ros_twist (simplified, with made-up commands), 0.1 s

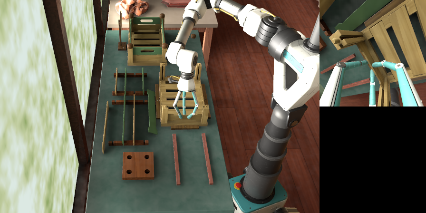R 368 -250 57, 9 24 -97, -97 -20 -14, 17, tips 0 -19 199, 4 2 194, -18 10 199. Base. Camera 949 829 1328, -27 -65 -71, -93 36 2

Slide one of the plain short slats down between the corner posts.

twist: {linear: {x: 0.002, y: 0.008, z: 0.003}, angular: {x: 0.00, y: 0.00, z: 0.00}}
gripper: {position: 0.013}
thumb: {thumb_x: 0.000, thumb_y: 0.000, thumb_z: 0.000}
index: {index_x: 0.014, index_y: 0.014, index_z: 0.010}
middle: {middle_x: 0.000, middle_y: 0.000, middle_z: 0.000}
cmd_vel: {linear: {x: 0.000, y: 0.000}, angular: {z: 0.00}}
